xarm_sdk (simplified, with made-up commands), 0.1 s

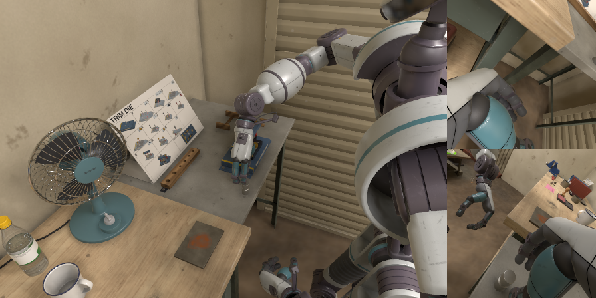R 414 -178 945, 0 4 -100, 5 100 4, 41, tips 22 27 153, 34 89 155, 9 88 155. L 221 25 778, -20 -90 -39, -87 -2 49, 40, tips 21 -27 153, 30 -88 155, 6 -88 154. Base. Camera 211 596 1695, 26 -74 -62, -95 -31 -4
right.set_servo_cartesian([414.1, -177.5, 945.4, 177.6, 0.1, 177.0])
right.set_gripper_position(290)
right.move_thumb(21.7, 27.5, 153.4)
right.move_index(33.7, 88.5, 154.6)
right.move_middle(8.8, 88.3, 154.8)
left.set_servo_cartesian([220.9, 25.1, 777.8, 129.0, -51.3, -45.0])
left.set_gripper_position(288)
left.move_thumb(21.3, -27.3, 153.1)
left.move_index(29.7, -88.0, 154.9)
left.move_middle(5.9, -88.1, 154.4)
base.move(0.0, 0.0, 0.0)

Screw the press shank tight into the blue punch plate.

right.set_servo_cartesian([413.0, -176.2, 944.6, 177.5, -0.1, 177.4])
right.set_gripper_position(291)
right.move_thumb(21.9, 26.7, 153.4)
right.move_index(33.7, 88.6, 154.6)
right.move_middle(8.8, 88.1, 154.7)
left.set_servo_cartesian([220.6, 25.0, 777.8, 129.0, -51.3, -45.0])
left.move_thumb(20.7, -27.1, 153.1)
base.move(0.1, -0.1, 0.0)
